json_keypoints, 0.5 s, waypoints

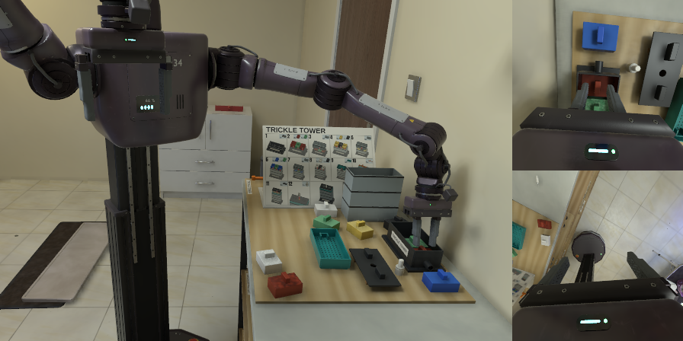R 409 -173 462, 0 0 -100, 0 -100 0, 110. L 576 547 79, 19 -12 -98, -55 -84 0, 34. Base. Camera 1012 -377 584, -75 58 -34, 60 80 5
{"right": {"points": [409.2, -172.9, 582.3, 409.0, -108.1, 462.3, 408.9, -238.1, 462.4]}, "left": {"points": [553.2, 561.0, 196.4, 560.6, 523.9, 79.3, 590.4, 569.2, 79.4]}, "base": [0.0, 0.0, 0.000]}

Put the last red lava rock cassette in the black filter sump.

{"right": {"points": [408.4, -172.9, 582.6, 408.3, -107.9, 462.5, 408.2, -237.9, 462.6]}, "left": {"points": [532.2, 479.5, 225.4, 537.3, 445.2, 107.3, 564.5, 492.1, 107.3]}, "base": [-0.3, 0.0, 0.000]}
